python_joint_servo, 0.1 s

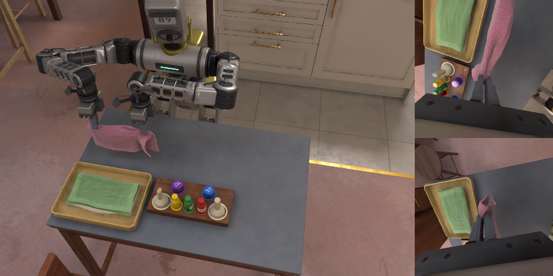R joints 105 52 -80 112 -81 101 -34, 414 -201 198, 17 2 -99, -98 -10 -17, 4. L joints 111 13 -86 97 102 -96 1, 397 -11 196, 16 2 -99, -98 -10 -16, 5. Torso joints 305. Base. Camera 1248 475 1300, -61 -18 -77, -25 97 -3
right.servo_j([1.840, 0.903, -1.393, 1.963, -1.407, 1.767, -0.587])
right.gripper.move(0.004)
left.servo_j([1.943, 0.225, -1.507, 1.694, 1.785, -1.672, 0.019])
left.gripper.move(0.005)
torso.move(0.305)
base.move(0.000, 0.000, 0.000)

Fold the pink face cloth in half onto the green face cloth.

right.servo_j([1.841, 0.898, -1.394, 1.960, -1.408, 1.769, -0.583])
left.servo_j([1.943, 0.227, -1.506, 1.697, 1.784, -1.671, 0.017])
base.move(0.003, 0.000, -0.064)
